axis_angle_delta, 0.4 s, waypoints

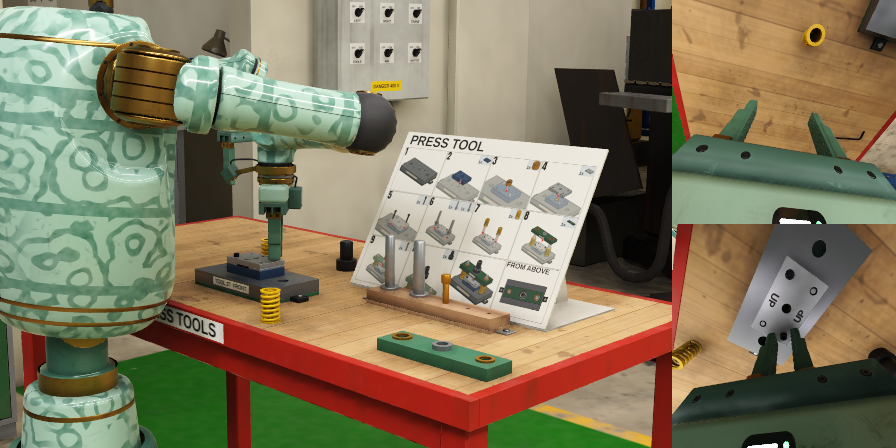R 349 -7 71, -2 0 -100, 51 86 -1, 20. L 431 303 159, -1 0 -100, -97 -26 1, 72. Base. Camera -397 -1616 439, 47 87 -18, 88 -47 0

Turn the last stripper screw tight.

right position: -0.1 0.1 0.0; rotation: 0.02 0.00 1.00 55.4
left position: 0.0 -0.1 0.1; rotation: -0.19 -0.87 -0.45 0.2
base: 0.0 0.0 0.0
